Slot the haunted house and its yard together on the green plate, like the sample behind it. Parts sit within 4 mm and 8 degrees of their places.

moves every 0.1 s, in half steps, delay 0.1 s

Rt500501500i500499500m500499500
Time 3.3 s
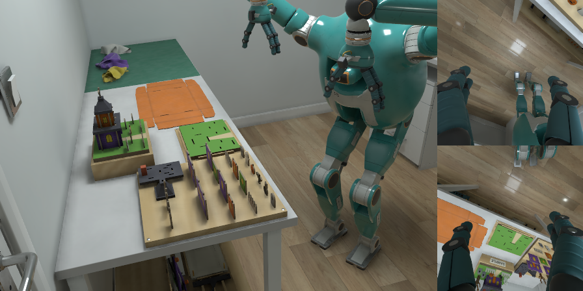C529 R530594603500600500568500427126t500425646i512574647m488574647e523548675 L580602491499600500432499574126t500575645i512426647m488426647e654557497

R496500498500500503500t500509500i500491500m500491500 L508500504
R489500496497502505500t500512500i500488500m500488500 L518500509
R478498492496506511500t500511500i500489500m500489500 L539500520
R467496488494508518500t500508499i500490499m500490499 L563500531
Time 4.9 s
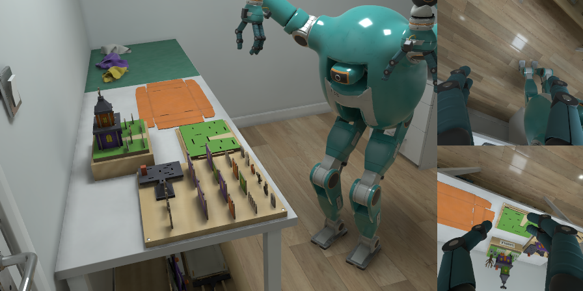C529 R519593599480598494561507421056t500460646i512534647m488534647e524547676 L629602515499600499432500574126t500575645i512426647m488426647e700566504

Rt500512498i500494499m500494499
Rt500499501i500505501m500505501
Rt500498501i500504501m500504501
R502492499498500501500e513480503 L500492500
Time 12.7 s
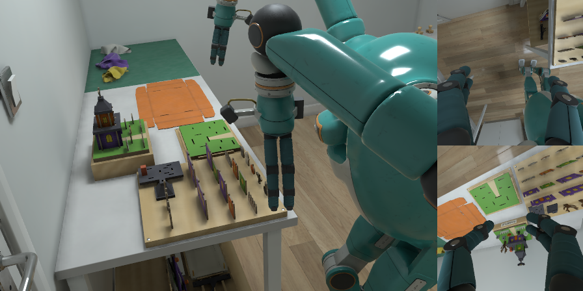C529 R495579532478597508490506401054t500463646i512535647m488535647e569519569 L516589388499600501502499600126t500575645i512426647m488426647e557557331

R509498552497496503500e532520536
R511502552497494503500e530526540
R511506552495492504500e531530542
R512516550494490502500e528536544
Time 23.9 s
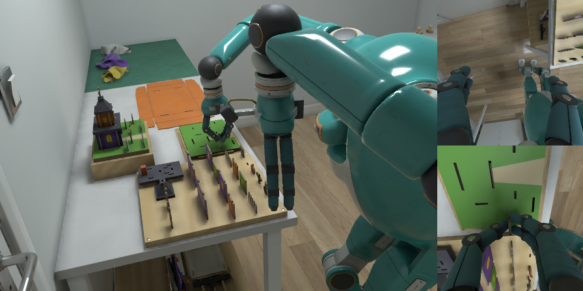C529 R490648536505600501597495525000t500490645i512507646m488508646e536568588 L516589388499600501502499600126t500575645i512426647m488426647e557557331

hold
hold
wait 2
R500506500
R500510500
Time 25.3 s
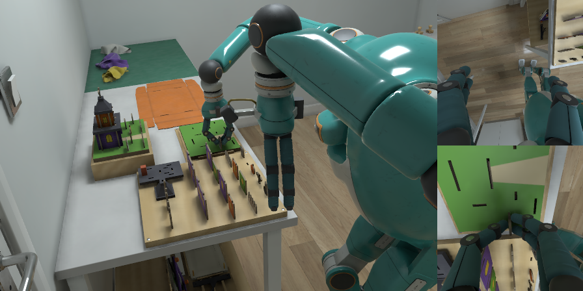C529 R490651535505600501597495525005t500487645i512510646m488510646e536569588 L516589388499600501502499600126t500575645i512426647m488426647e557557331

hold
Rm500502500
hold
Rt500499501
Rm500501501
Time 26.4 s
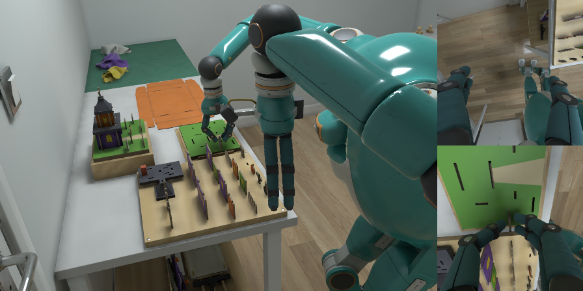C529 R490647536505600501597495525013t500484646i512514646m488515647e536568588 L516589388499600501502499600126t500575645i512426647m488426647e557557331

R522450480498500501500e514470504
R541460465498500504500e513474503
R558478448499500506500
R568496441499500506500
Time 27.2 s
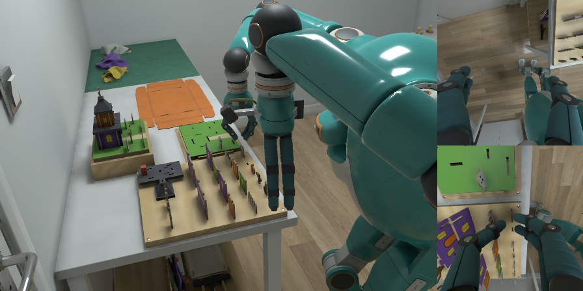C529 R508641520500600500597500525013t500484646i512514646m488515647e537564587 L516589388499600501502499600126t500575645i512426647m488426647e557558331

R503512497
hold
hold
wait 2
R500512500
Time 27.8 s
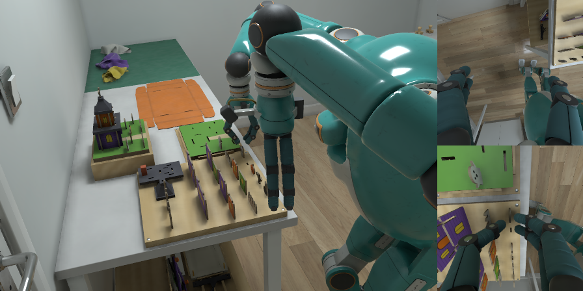C529 R508643520500600500597500525013t500484646i512514646m488515647e536564587 L516589388499600501502499600126t500575645i512426647m488426647e557558331

R500524500
R500536500
R500540500
R500532500
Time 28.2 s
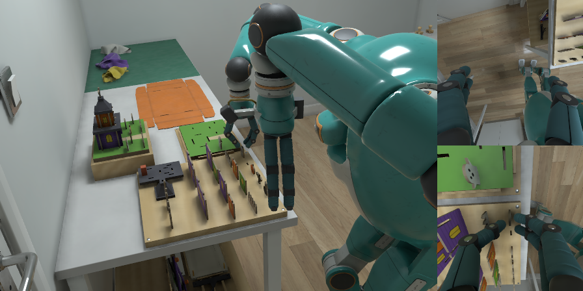C529 R508647520500600500597500525013t500484646i512514646m488515647e535567587 L516589388499600501502499600126t500575645i512426647m488426647e557558331

R500520500
R500510500
hold
hold
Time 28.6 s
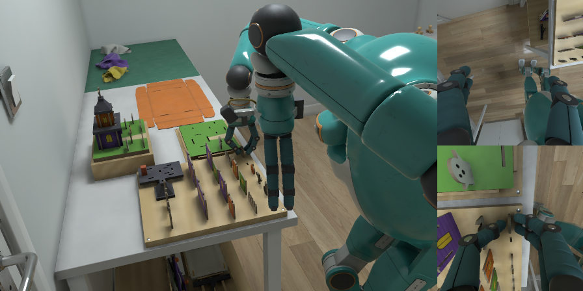C529 R508652520500600499597500525013t500484646i512514646m488515647e534569586 L516589388499600501502499600126t500575645i512426647m488426647e557557331

Rt500505500i500497501m500495500
Ri500496501m500494500
Rt500506500i500495500m500494500
Rt500505500i500494500m500494500
Rt500505500i500494500m500494500
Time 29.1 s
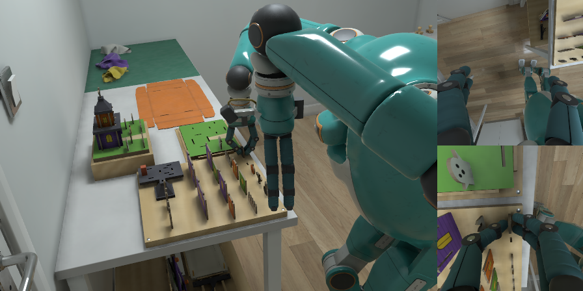C529 R508652520500600499597500525003t500490646i512511647m488509647e534569586 L516589388499600501502499600126t500575645i512426647m488426647e557558331

Rt500501499i500494499m500498499
Rt500504498i500497498m500496498
Rt500508496i500496497m500494497
Rt500511495i500495497m500493497
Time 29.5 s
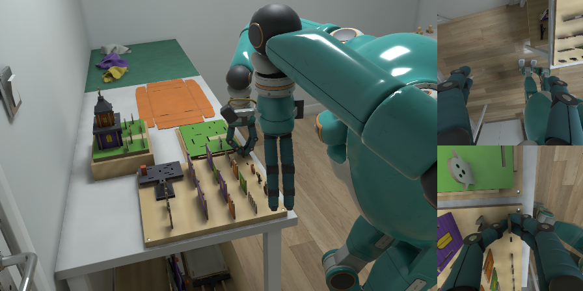C529 R508652520500600499597500525001t500490646i512507647m488508647e534569586 L516589388499600501502499600126t500575645i512426647m488426647e557558331

hold
R500492500i500494497m500492497
R500484500t500509496
R500476500
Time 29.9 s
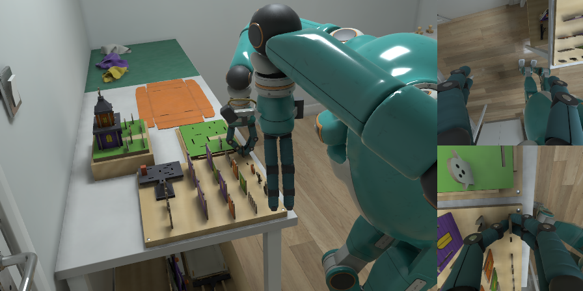C529 R508651520500600499597500525000t500491645i512508646m488508647e534568587 L516589388499600501502499600126t500575645i512426647m488426647e557558331

R498472501e507478502
R495470509
R491470520
R481474541
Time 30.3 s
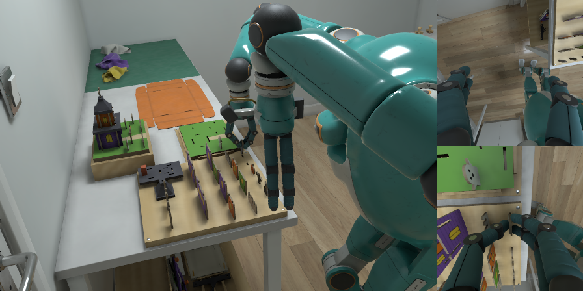C529 R508645521500600500597500525000t500491645i512508646m488507647e537564588 L516589388499600501502499600126t500575645i512426647m488426647e557557331

R469478561
R462484577502500499500
R456486586
R455490590500500497500
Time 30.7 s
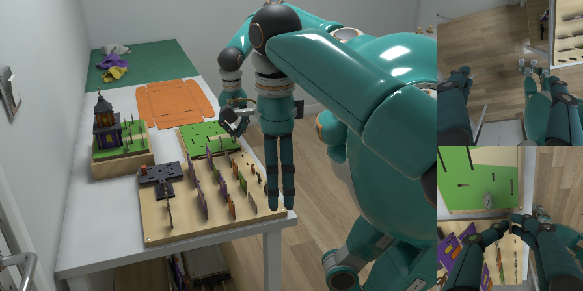C529 R502641532501600500597499525000t500491645i512508646m488507647e544563592 L516589388499600501502499600126t500575645i512426647m488426647e557557331

R453494592
R453500592503500497500
R455504590
R458506582502500499500e503498500
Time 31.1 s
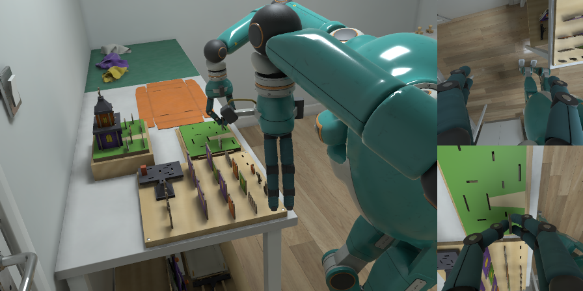C529 R492640552503600500597497525000t500491645i512508646m488507647e550563594 L516589388499600501502499600126t500575645i512426647m488426647e557557331

R462508577
R466510563
R473516553502498499500
R479516540
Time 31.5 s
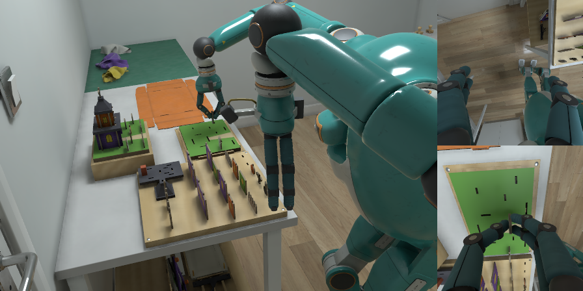C529 R483642570504600500597496525000t500491645i512508646m488507647e549564594 L516589388499600501502499600126t500575645i512426647m488426647e557557331

R484516528
R493516516
R498512507
R500506503
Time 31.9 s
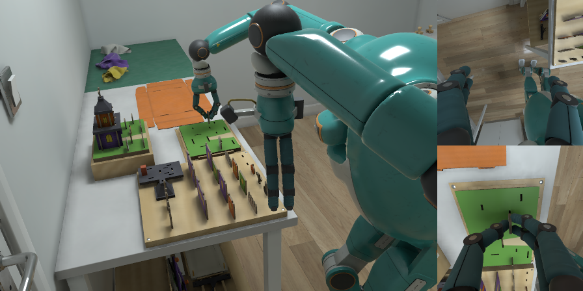C529 R480645575505600501596495526000t500491645i512508646m488507647e547566594 L516589388499600501502499600126t500575645i512426647m488426647e557557331

hold
hold
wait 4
R499502498
R500504500499500498500
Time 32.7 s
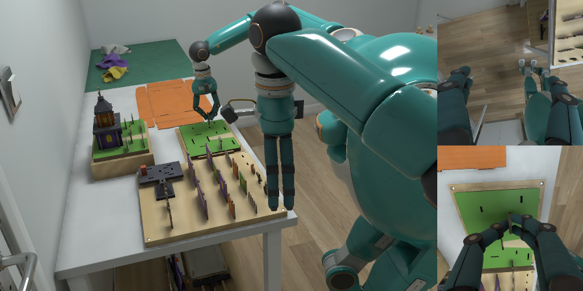C529 R480646575504600501596495526000t500491645i512508646m488507647e547566594 L516589388499600501502499600126t500575645i512426647m488426647e557557331

R500506500499498498500
R500508500497496497500
R502510499496496498500
R502508499
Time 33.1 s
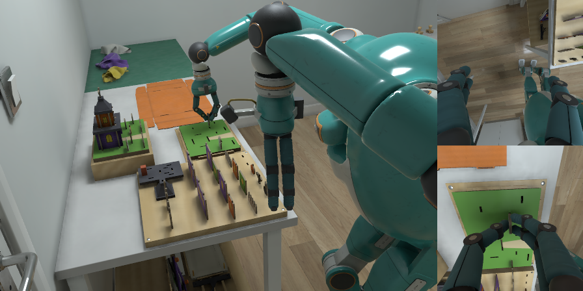C529 R480647575506600500596495527000t500491645i512508646m488507647e546566594 L516589388499600501502499600126t500575645i512426647m488426647e557557331

R500504500499498498500
R500504500
R500504500
R500504500
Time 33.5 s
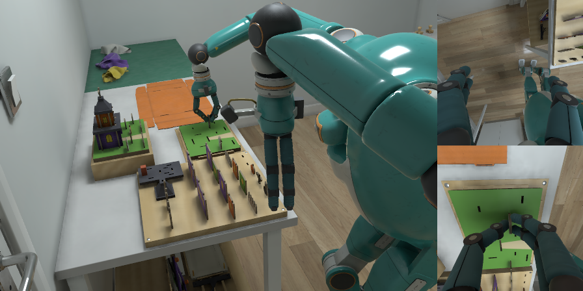C529 R480648575507600499596494529000t500491645i512508646m488507647e546567594 L516589388499600501502499600126t500575645i512426647m488426647e557557331

R500506500
R500508500
R500508500i500494498m500492496
hold
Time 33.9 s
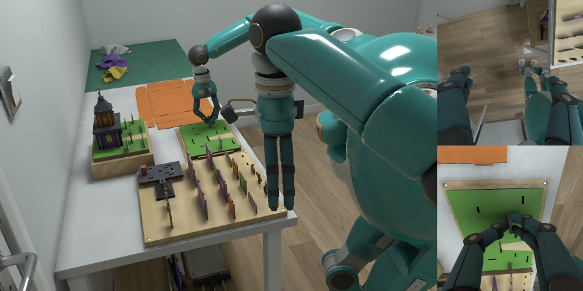C529 R480650575507600499596494529000t500491645i512508646m488507647e546568594 L516589388499600501502499600126t500575645i512426647m488426647e557557331

R500502500
hold
hold
hold
hold
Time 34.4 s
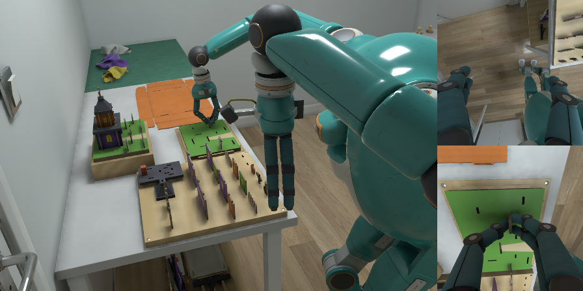C529 R480650575507600499596494529000t500491645i512509647m488507647e546568594 L516589388499600501502499600126t500575645i512426647m488426647e557557331

R500506500
R500512500
R500512500
R500508500t500507497i500495498m500494497
R500504500t500502499i500498499m500498499
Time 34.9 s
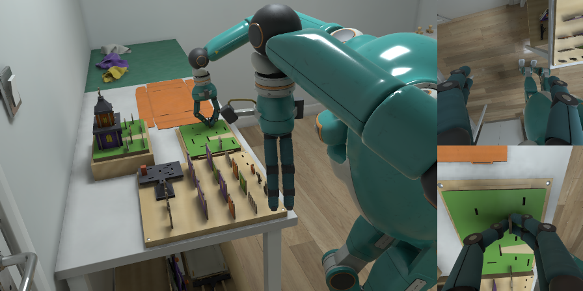C529 R480652575507600499596494529000t500491645i512509647m488507647e545568593 L516589388499600501502499600126t500575645i512426647m488426647e557557331

R500502500t500499500i500501500m500501500
Rt500498500i500502500m500502500
Rt500497500i500504500m500503500
Rt500496500i500504500m500504500
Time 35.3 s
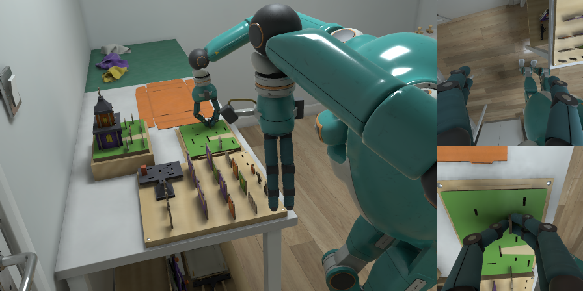C529 R480653575507600499596494529002t500490646i512510647m488509647e545569593 L516589388499600501502499600126t500575645i512426647m488426647e557557331

Rt500495500i500504500m500505500
hold
hold
hold
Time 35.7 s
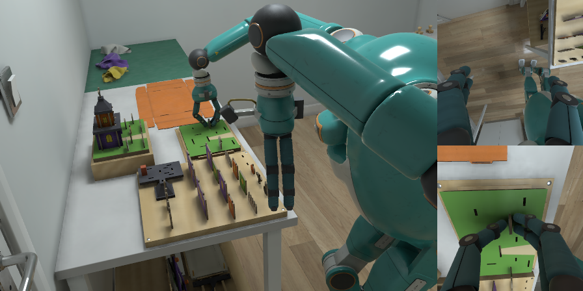C529 R480653575507600499596494529011t500485646i512514647m488513647e545569593 L516589388499600501502499600126t500575645i512426647m488426647e557557331

hold
hold
R500488500
R500474500
R500458500
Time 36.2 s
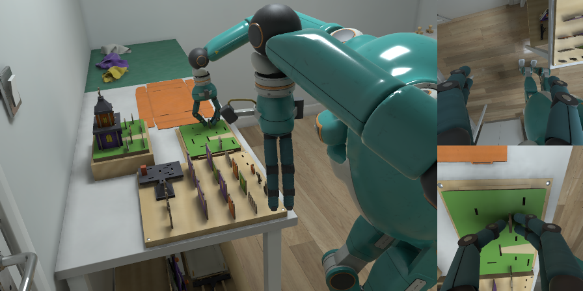C529 R480650575507600499596494529013t500484645i512514647m488514647e546568594 L516589388499600501502499600126t500575645i512426647m488426647e557557331

R503448495
R510448477
R517456458
R526466433498500501500
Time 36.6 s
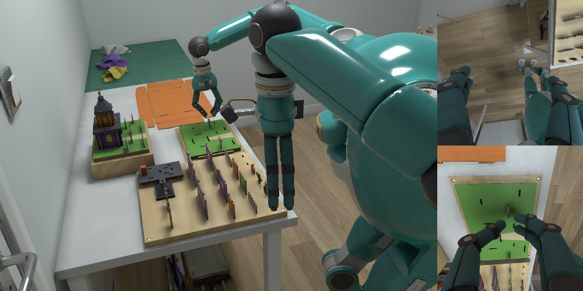C529 R482641572507600499596494529013t500484645i512515647m488514647e548565594 L516589388499600501502499600126t500575645i512426647m488426647e557557331

R535472416500502503500
R541478408e502482496
R540484403
R540490403500500500500
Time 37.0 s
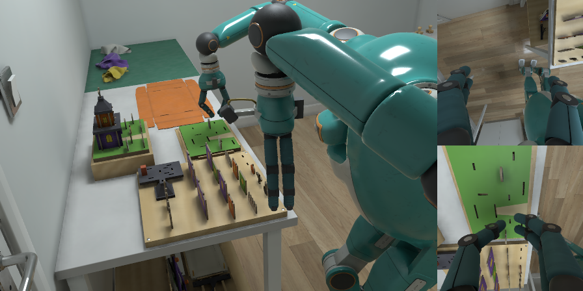C529 R489635554504600499596496528013t500484645i512515647m488514647e549562594 L516589388499600501502499600126t500575645i512426647m488426647e557557331

R540496403500502503500
R540498403
R540498403
R540502403500500500500e451498470
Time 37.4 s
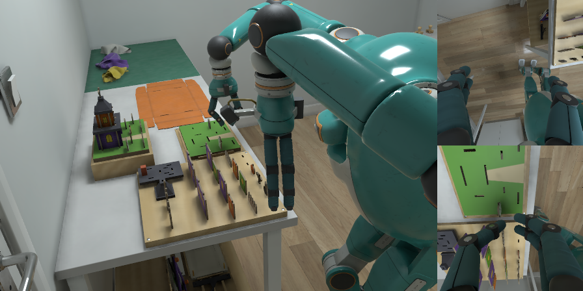C529 R498634533503600499596498527013t500484645i512515647m488514647e545561591 L516589388499600501502499600126t500575645i512426647m488426647e557557331

R540506403500502503500e446496461
R540510403e442500457
R542514405e436504446
R537518412500502500500e435510442
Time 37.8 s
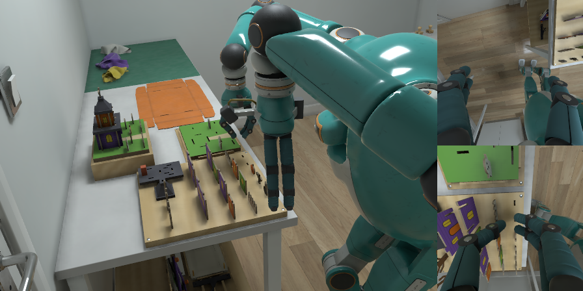C529 R507635513501600500596499526013t500484645i512515647m488514647e533561584 L516589388499600501502499600126t500575645i512426647m488426647e557557331

R533524420501502502500e437516438
R527528435e449516446
R521530452498500501500e463520458
R511524476
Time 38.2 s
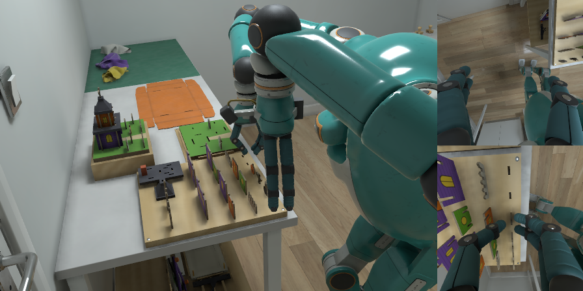C529 R514641496499600501597500526013t500484645i512515647m488514647e518565569 L516589388499600501502499600126t500575645i512426647m488426647e557557331

R505518491
R500510497
hold
hold
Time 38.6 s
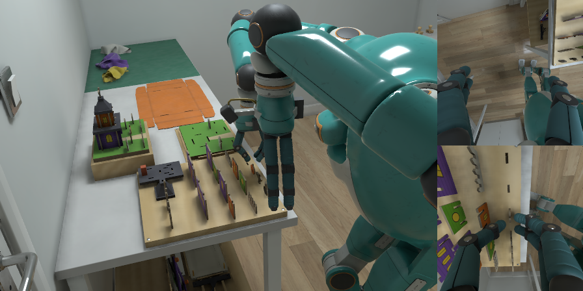C529 R514644495499600500597500526013t500484645i512515647m488514647e517566567 L516589388499600501502499600126t500575645i512426647m488426647e557557331

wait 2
R498512501500502500500
R498522501
R498534501
R500538500
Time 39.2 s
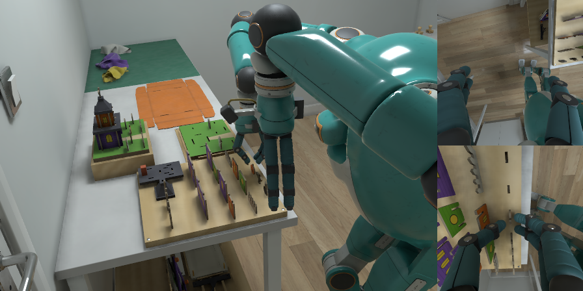C529 R514646495499600500597500525013t500484645i512515647m488514647e516568567 L516589388499600501502499600126t500575645i512426647m488426647e557557331

R500530500
R500518500
R500508500
hold
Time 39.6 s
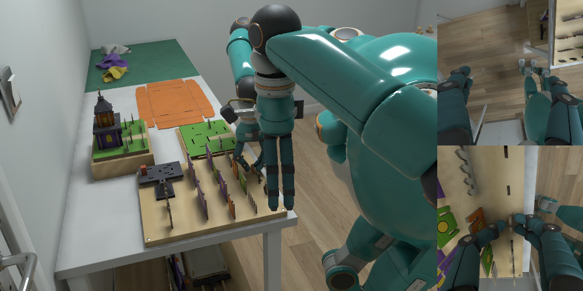C529 R514652495500600500597500525013t500484645i512515647m488514647e515572567 L516589388499600501502499600126t500575645i512426647m488426647e557557331

hold
Rt500505500i500495500m500494500
hold
Rt500505500i500495500m500494500
Rt500505500i500495500m500494500
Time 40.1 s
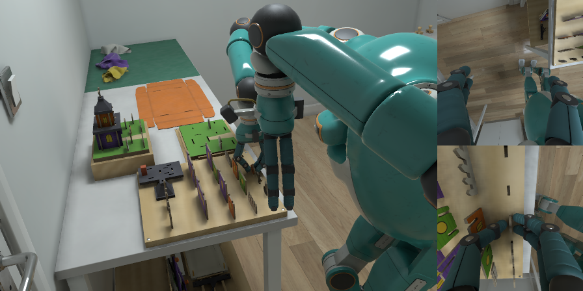C529 R514653495500600500597500525007t500487646i512512647m488511647e515572567 L516589388499600501502499600126t500575645i512426647m488426647e557557331

Rt500505500i500495500m500495500
Rt500501500i500497500m500498499
Rt500503498i500497498m500496498
Rt500507496i500495497m500494496
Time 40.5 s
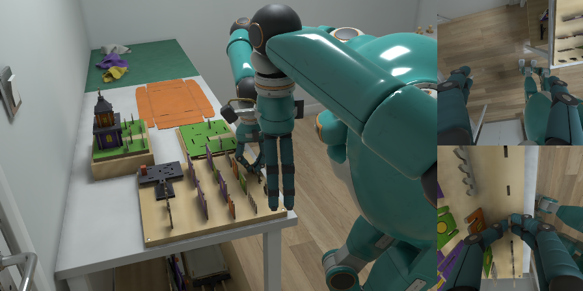C529 R514653495500600500597500525001t500490646i512508647m488508648e515572567 L516589388499600501502499600126t500575645i512426647m488426647e557557331

Rt500510495i500494496m500492496
Rt500509496i500495498m500493497
hold
Ri500494498m500493497
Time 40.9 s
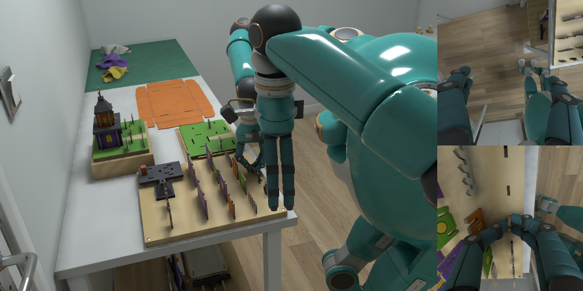C529 R514653495500600500597500525000t500491645i512508646m488507647e515572567 L516589388499600501502499600126t500575645i512426647m488426647e557557331

hold
hold
R500492500
R500484500
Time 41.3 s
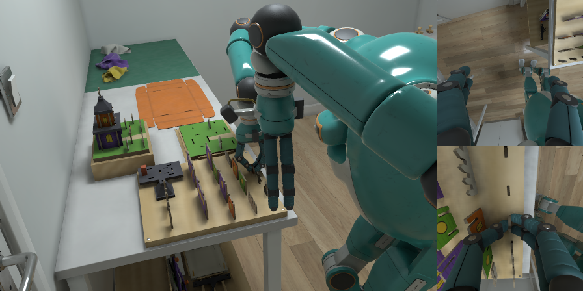C529 R514653495500600500597500525000t500491645i512508646m488508647e516572567 L516589388499600501502499600126t500575645i512426647m488426647e557557331

R500474500
R500466503
R496464511
R492462525e523466522
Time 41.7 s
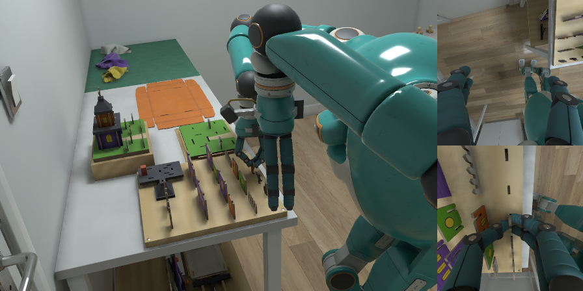C529 R514648495499600500597501525000t500491645i512508646m488507647e516569568 L516589388499600501502499600126t500575645i512426647m488426647e557557331

R482464548
R473468568502500499500
R467476583500500497500
R464480593500500497500
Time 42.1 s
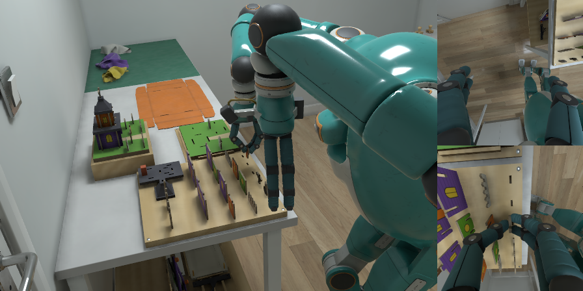C529 R510639506500600500597500525000t500491645i512508646m488507647e528563579 L516589388499600501502499600126t500575645i512426647m488426647e558557331

R461486598
R461492598502498499500
R461496598502498499500
R461500598503500497500
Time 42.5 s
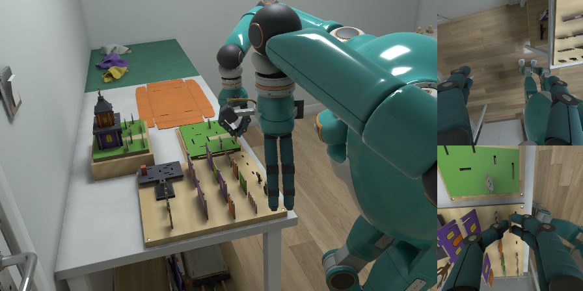C529 R502637524502600500597498525000t500491645i512508646m488507647e539562588 L516589388499600501502499600126t500575645i512426647m488426647e558557331

R462504597e540494521
R463510594500500497500
R465514587
R470518581502498499500
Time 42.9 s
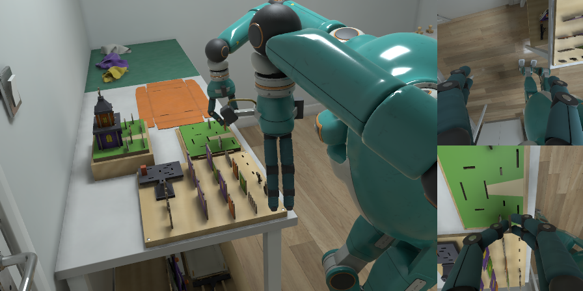C529 R494638545504600500597496525000t500491645i512508646m488507647e547561593 L516589388499600501502499600126t500575645i512426647m488426647e558557331

R474520570
R478524556
R483526539
R489526524
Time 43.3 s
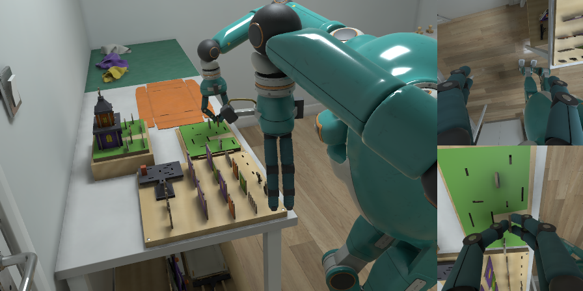C529 R488642560505600501596495526000t500491645i512508646m488507647e550563595 L516589388499600501502499600126t500575645i512426647m488426647e558557331

R494520512
R497514505
R498506501
R500502500
